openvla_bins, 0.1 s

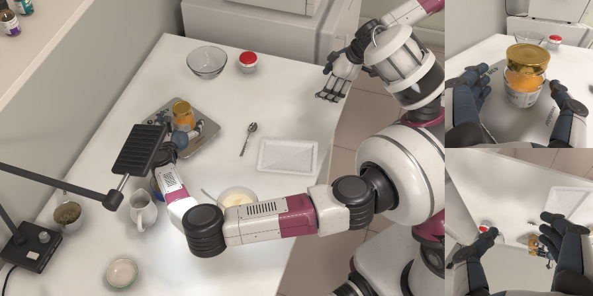R 304 -188 1663, -36 41 84, -11 87 -48, 72, tips 0 -46 145, 23 44 147, 0 44 146, -23 44 147. L -130 -80 1775, 15 -57 81, 99 6 -14, 106, tips 0 65 145, 23 -59 147, 0 -59 147, -23 -59 147. Camera 1379, -7 -63 -77

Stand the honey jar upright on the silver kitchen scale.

128 128 128 128 128 128 146 128 128 128 128 128 128 128 128 128 128 128 128 127 126 116 128 128 128 210 128 128 128 128 128 128 128 128 128 128 128 128
